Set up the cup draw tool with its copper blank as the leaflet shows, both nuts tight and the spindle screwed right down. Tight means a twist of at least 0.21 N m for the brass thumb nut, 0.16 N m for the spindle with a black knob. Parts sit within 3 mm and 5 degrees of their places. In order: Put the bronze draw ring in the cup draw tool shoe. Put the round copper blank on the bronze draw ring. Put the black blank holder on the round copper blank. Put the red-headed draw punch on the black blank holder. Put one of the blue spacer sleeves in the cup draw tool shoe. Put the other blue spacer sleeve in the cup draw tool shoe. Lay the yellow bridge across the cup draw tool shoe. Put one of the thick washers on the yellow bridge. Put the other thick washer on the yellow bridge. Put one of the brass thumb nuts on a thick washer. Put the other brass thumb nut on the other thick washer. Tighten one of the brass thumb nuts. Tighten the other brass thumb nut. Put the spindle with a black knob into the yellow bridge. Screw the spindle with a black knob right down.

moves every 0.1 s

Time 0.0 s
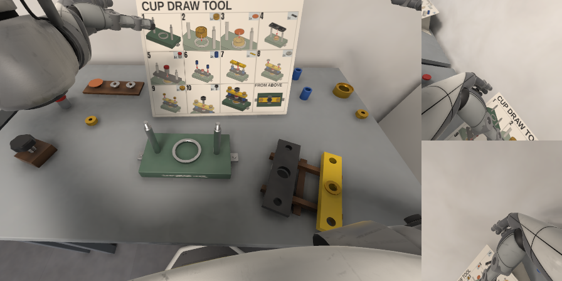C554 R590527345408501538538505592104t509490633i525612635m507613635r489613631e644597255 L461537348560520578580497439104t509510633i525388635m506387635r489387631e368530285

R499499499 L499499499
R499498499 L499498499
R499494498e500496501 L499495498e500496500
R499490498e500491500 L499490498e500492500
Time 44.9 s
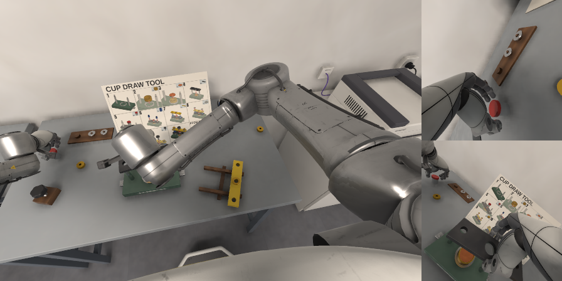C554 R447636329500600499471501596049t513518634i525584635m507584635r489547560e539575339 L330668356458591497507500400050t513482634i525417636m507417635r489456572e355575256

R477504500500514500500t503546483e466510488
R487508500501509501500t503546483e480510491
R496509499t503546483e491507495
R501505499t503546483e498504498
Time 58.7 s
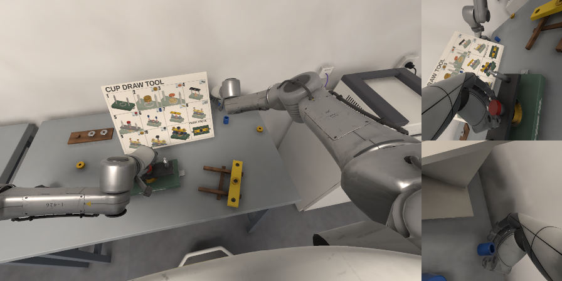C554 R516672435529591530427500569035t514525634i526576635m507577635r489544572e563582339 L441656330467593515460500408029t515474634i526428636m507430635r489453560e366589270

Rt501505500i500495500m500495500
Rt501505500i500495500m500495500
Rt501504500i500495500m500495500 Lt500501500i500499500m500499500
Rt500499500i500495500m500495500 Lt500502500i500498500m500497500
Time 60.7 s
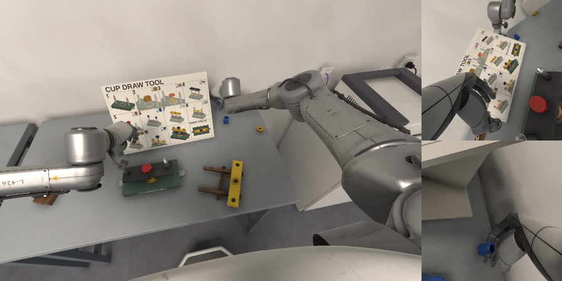C554 R516670435529591530427500569021t515530634i525569635m506566635r489545561e564581339 L425634340469594516467505406044t514479634i525420635m507419635r489456571e358571266

R501466498t500512497 L448484502506492497500
R501456497t500513497r500502499e510463509 L446492493506492497500
R501448497t500514496i499493498m500494498 L445497487506492497500
R501444497t501516496i499492498m500493498 L444499485506491496500
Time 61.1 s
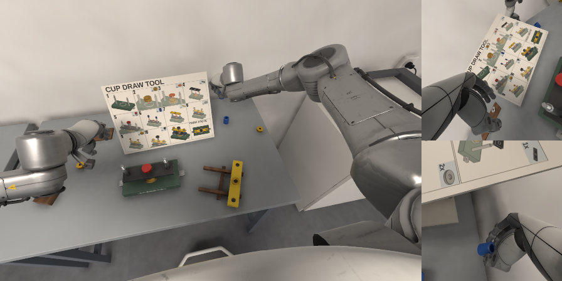C554 R516651435529591531427500569020t515531634i525569635m506566635r489547560e571566342 L403631338472594520479514403044t514479634i525420635m507419635r489456571e350562248

R500442498t501517495m500493497 L444500484505491496500
R501441499t500516496e503452503 L445500484505491497500e493480461
R501441499t500516495i499491497m500492496e501452501 L445500485506491497500e496479465
R501442498t500516496e500455499 L446500485506492496500
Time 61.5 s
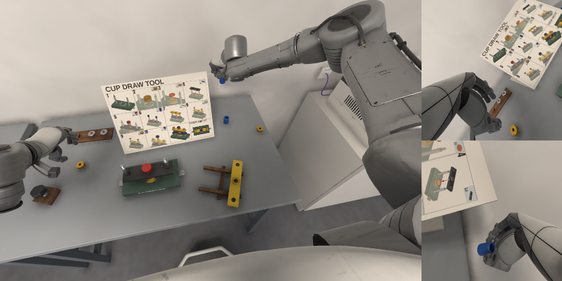C554 R516627435528591531427499569020t515531634i526569635m507565635r489547560e575547343 L379632332474594524492523403044t514479634i525420635m507419635r489456571e346553230

R498443494t500516495m500493497e500458497 L447499485506492496500
R494445487t500516495e501460495 L449499485505492497500
R486456475t500516495e502466494 L457499487504493498500
R477470464499499500500t500516495 L467499490503494498500
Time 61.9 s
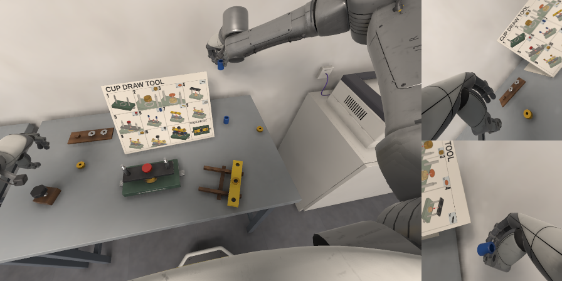C554 R511607428528591531427499568020t515531634i526568635m507565635r489547560e578530341 L359632327476593528504529404044t514479634i525420635m507419635r489456571e347546219

R471486456t500516495 L482499494502497499500
R470495453499499500500t500516495 L493499498501499500500
R469499451499498500500t500516496
R469500451t500516496e490496501
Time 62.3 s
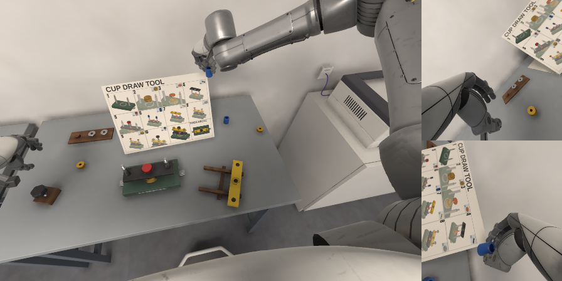C554 R498605409528591531425500567020t515531634i526568635m507565635r489547560e579526340 L356632327476593528506530405044t514479634i525420635m507419635r489456571e347545217

R468500451500499500500t500516496e485496502
R468499451500499500500t500517495i499492498e482497503
R468499451t500517495e479497503
R468500451499498500500t500517495e476497503
